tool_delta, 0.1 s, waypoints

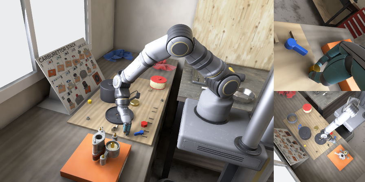R 6 585 664, 0 100 0, 21 0 -98, 3, tips 13 29 104, 13 53 105, 5 37 57. Base. Camera 1430, 4 49 87, 100 -9 0

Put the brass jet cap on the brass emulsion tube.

R500500458500500500497t500508497i501492498m500501496 B500500500
